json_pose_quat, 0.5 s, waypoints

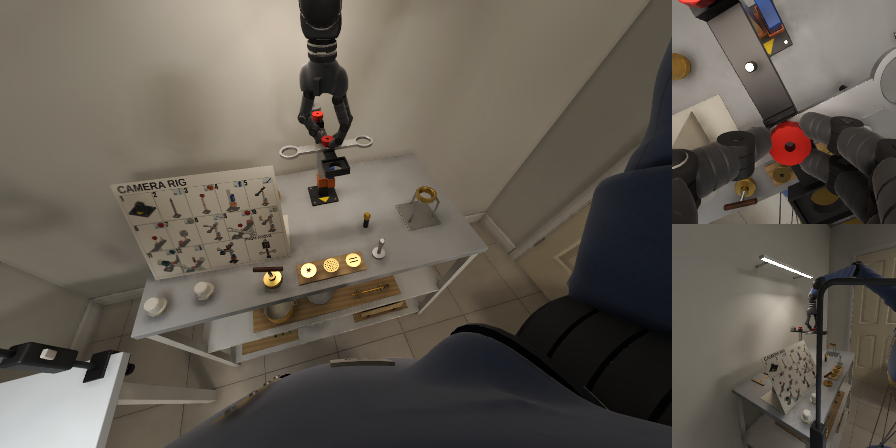R 681 -116 332, 0 0 -100, -48 -88 0, 20, tips 0 -20 176, 15 21 178, -15 23 177. Base. Camera 131 -22 660, 61 -13 -78, -22 -98 0
{"arm": {"position": [0.681, -0.116, 0.332], "rotation": [0.000, -0.968, 0.249, 0.002], "gripper": 0.020, "thumb": [0.000, -0.020, 0.176], "index": [0.015, 0.021, 0.178], "middle": [-0.015, 0.023, 0.177]}, "base": [0.000, 0.000, 0.000]}

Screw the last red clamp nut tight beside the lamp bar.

{"arm": {"position": [0.680, -0.117, 0.332], "rotation": [-0.001, -0.852, 0.523, -0.001], "gripper": 0.005, "thumb": [0.000, 0.005, 0.164], "index": [0.015, -0.001, 0.169], "middle": [-0.015, 0.005, 0.171]}}
